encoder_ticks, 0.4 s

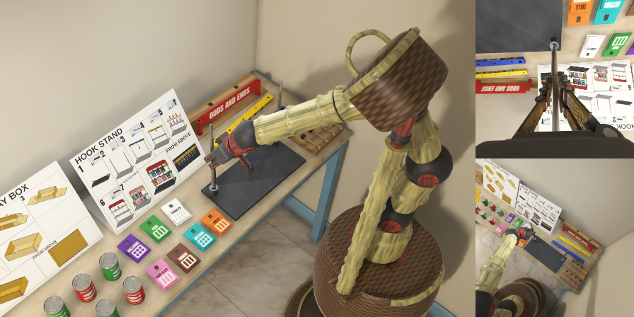R joints -44 -10 29 108 -36 29 59, 486 326 194, 52 11 -85, -22 98 -1, 11. Torso joints 59. Base. Camera -422 840 1481, 52 -35 -78, -54 -84 1
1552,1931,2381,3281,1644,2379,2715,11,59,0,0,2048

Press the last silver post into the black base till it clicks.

1552,1932,2390,3281,1633,2371,2728,0,59,0,0,2048
